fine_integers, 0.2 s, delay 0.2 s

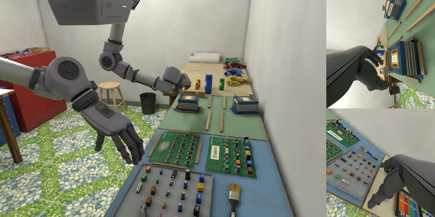R 219 -351 1000, 0 0 -100, 100 0 0, 96, tips 15 -12 123, 26 105 124, 5 106 125, -16 106 122, -40 102 103. L 235 410 921, -39 61 -69, -75 -64 -14, 52, tips 15 -14 124, 23 -79 125, 5 -83 125, -11 -40 66, -27 -38 59. Base. Camera 456 -765 1316, -25 88 -40, 97 26 -2
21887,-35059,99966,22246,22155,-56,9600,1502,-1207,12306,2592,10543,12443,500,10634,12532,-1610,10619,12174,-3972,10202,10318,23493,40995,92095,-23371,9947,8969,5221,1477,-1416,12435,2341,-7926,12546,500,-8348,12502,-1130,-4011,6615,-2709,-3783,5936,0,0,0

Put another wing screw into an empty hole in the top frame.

21892,-35056,99968,22247,22155,-64,9600,1499,-1201,12307,2592,10539,12445,500,10631,12533,-1610,10615,12175,-3972,10200,10320,23477,41148,92589,-27914,6567,6310,2881,1490,-2272,12438,2175,-6731,12551,500,-6653,12505,-1153,-4037,6578,-2707,-3750,5910,3,13,0
